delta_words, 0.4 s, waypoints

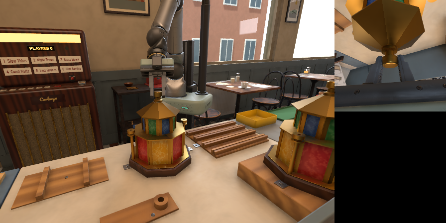R -33 125 558, 2 80 -61, 100 0 3, 27. Base. Camera 362, -1 32 95, 100 2 0

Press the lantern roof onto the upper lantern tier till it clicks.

R down 21 tipaway 1 close 27 B500500500
